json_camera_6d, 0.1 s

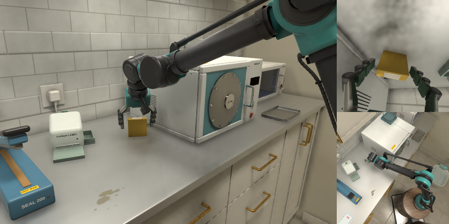R -120 48 930, -10 73 68, -98 5 -21, 98. Camera 1274, 2 -95 -31
{"arm": {"position": [-0.120, 0.048, 0.930], "rotation": [0.184, 0.682, -0.707, -0.977, 0.051, -0.206], "gripper": 0.098}}

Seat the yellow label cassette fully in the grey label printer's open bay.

{"arm": {"position": [-0.120, 0.047, 0.930], "rotation": [0.184, 0.682, -0.708, -0.977, 0.050, -0.206], "gripper": 0.058}}
